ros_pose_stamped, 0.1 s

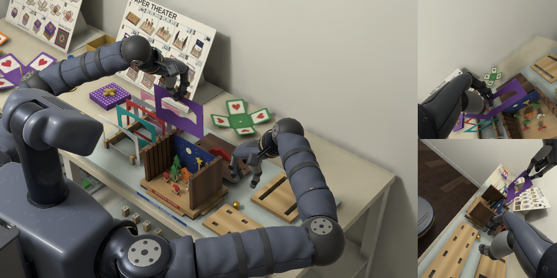R 528 -160 993, 0 0 -100, 13 99 0, 28, tips 15 25 125, 24 68 126, 6 68 125, -10 40 66, -22 39 59. L 592 100 1117, 8 0 -100, -99 11 -8, 0, tips 15 -41 124, 23 -53 125, 7 -52 125, -10 -42 56, -22 -42 51. Base. Camera -488 -757 2066, 64 45 -62, 57 -82 -1
right_pose: {position: {x: 0.5277, y: -0.1598, z: 0.9935}, orientation: {x: 0.063, y: 0.998, z: -0.002, w: 0.002}}
right_gripper: {position: 0.0285}
right_thumb: {thumb_x: 0.0150, thumb_y: 0.0247, thumb_z: 0.1249}
right_index: {index_x: 0.0240, index_y: 0.0681, index_z: 0.1255}
right_middle: {middle_x: 0.0060, middle_y: 0.0681, middle_z: 0.1254}
right_ring: {ring_x: -0.0098, ring_y: 0.0400, ring_z: 0.0661}
right_little: {little_x: -0.0217, little_y: 0.0393, little_z: 0.0594}
left_pose: {position: {x: 0.5919, y: 0.0999, z: 1.1165}, orientation: {x: -0.665, y: 0.746, z: -0.028, w: 0.027}}
left_gripper: {position: 0.0000}
left_thumb: {thumb_x: 0.0153, thumb_y: -0.0406, thumb_z: 0.1243}
left_index: {index_x: 0.0234, index_y: -0.0532, index_z: 0.1252}
left_middle: {middle_x: 0.0071, middle_y: -0.0523, middle_z: 0.1254}
left_ring: {ring_x: -0.0101, ring_y: -0.0421, ring_z: 0.0561}
left_little: {little_x: -0.0220, little_y: -0.0421, little_z: 0.0509}
base: {forward: 0.0000, left: 0.0000, turn_left: 0.000}

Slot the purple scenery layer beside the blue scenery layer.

right_pose: {position: {x: 0.5277, y: -0.1597, z: 0.9934}, orientation: {x: 0.063, y: 0.998, z: -0.001, w: 0.002}}
right_thumb: {thumb_x: 0.0151, thumb_y: 0.0254, thumb_z: 0.1249}
right_index: {index_x: 0.0240, index_y: 0.0682, index_z: 0.1255}
right_middle: {middle_x: 0.0060, middle_y: 0.0682, middle_z: 0.1254}
right_ring: {ring_x: -0.0099, ring_y: 0.0400, ring_z: 0.0662}
right_little: {little_x: -0.0215, little_y: 0.0393, little_z: 0.0595}
left_pose: {position: {x: 0.5894, y: 0.0675, z: 1.1070}, orientation: {x: -0.665, y: 0.746, z: -0.028, w: 0.027}}
left_thumb: {thumb_x: 0.0163, thumb_y: -0.0549, thumb_z: 0.1191}
left_index: {index_x: 0.0224, index_y: -0.0462, index_z: 0.1220}
left_middle: {middle_x: 0.0056, middle_y: -0.0445, middle_z: 0.1213}
left_ring: {ring_x: -0.0105, ring_y: -0.0416, ring_z: 0.0567}
left_little: {little_x: -0.0215, little_y: -0.0417, little_z: 0.0512}
